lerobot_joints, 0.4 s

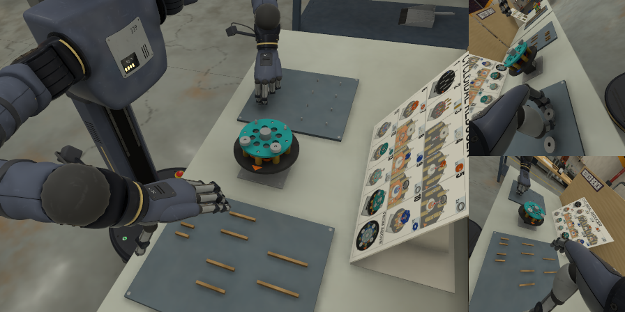R joints 112 65 -101 79 128 -79 -56, 540 -359 192, 0 0 -100, 34 94 0, 96, tips 15 -26 115, 21 119 115, 4 121 117, -12 121 113, -28 117 92. L joints 72 73 -82 130 86 -50 -10, 399 186 22, 0 0 -100, -43 90 0, 17, tips 15 -31 124, 24 -63 125, 7 -62 125, -10 -40 59, -21 -39 53. Torso joints 641. Base. Camera 830 -571 707, -41 55 -73, 85 51 -9
{"right_j1.pos": 112.0, "right_j2.pos": 65.0, "right_j3.pos": -101.0, "right_j4.pos": 79.0, "right_j5.pos": 127.9, "right_j6.pos": -79.4, "right_j7.pos": -56.2, "right_grip.pos": 100, "right_thumb_x.pos": 15.1, "right_thumb_y.pos": -26.3, "right_thumb_z.pos": 114.8, "right_index_x.pos": 21.4, "right_index_y.pos": 119.4, "right_index_z.pos": 115.2, "right_middle_x.pos": 4.0, "right_middle_y.pos": 120.5, "right_middle_z.pos": 116.6, "right_ring_x.pos": -12.0, "right_ring_y.pos": 120.6, "right_ring_z.pos": 112.8, "right_little_x.pos": -28.2, "right_little_y.pos": 117.2, "right_little_z.pos": 92.0, "left_j1.pos": 72.4, "left_j2.pos": 72.8, "left_j3.pos": -82.0, "left_j4.pos": 129.8, "left_j5.pos": 86.2, "left_j6.pos": -49.9, "left_j7.pos": -9.7, "left_grip.pos": 17, "left_thumb_x.pos": 15.3, "left_thumb_y.pos": -30.6, "left_thumb_z.pos": 124.1, "left_index_x.pos": 23.6, "left_index_y.pos": -63.0, "left_index_z.pos": 125.3, "left_middle_x.pos": 6.7, "left_middle_y.pos": -61.7, "left_middle_z.pos": 124.9, "left_ring_x.pos": -9.9, "left_ring_y.pos": -39.8, "left_ring_z.pos": 58.8, "left_little_x.pos": -21.3, "left_little_y.pos": -39.4, "left_little_z.pos": 53.4, "t1.pos": 641.1, "forward.pos": 0.0, "left.pos": 0.0, "turn_left.pos": 0.0}

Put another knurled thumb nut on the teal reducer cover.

{"right_j1.pos": 111.9, "right_j2.pos": 65.0, "right_j3.pos": -101.0, "right_j4.pos": 78.9, "right_j5.pos": 127.9, "right_j6.pos": -79.4, "right_j7.pos": -56.3, "right_grip.pos": 100, "right_thumb_x.pos": 14.9, "right_thumb_y.pos": -25.9, "right_thumb_z.pos": 114.6, "right_index_x.pos": 21.3, "right_index_y.pos": 119.4, "right_index_z.pos": 115.1, "right_middle_x.pos": 4.0, "right_middle_y.pos": 120.2, "right_middle_z.pos": 116.5, "right_ring_x.pos": -12.0, "right_ring_y.pos": 120.6, "right_ring_z.pos": 112.7, "right_little_x.pos": -28.0, "right_little_y.pos": 117.2, "right_little_z.pos": 91.9, "left_j1.pos": 76.9, "left_j2.pos": 71.6, "left_j3.pos": -78.4, "left_j4.pos": 133.8, "left_j5.pos": 79.5, "left_j6.pos": -55.9, "left_j7.pos": 11.6, "left_grip.pos": 2, "left_thumb_x.pos": 16.1, "left_thumb_y.pos": -42.8, "left_thumb_z.pos": 120.8, "left_index_x.pos": 22.7, "left_index_y.pos": -56.4, "left_index_z.pos": 123.4, "left_middle_x.pos": 6.3, "left_middle_y.pos": -55.3, "left_middle_z.pos": 122.5, "left_ring_x.pos": -9.9, "left_ring_y.pos": -40.7, "left_ring_z.pos": 57.3, "left_little_x.pos": -21.3, "left_little_y.pos": -40.4, "left_little_z.pos": 51.7, "t1.pos": 641.2, "forward.pos": 0.0, "left.pos": 0.0, "turn_left.pos": 0.0}
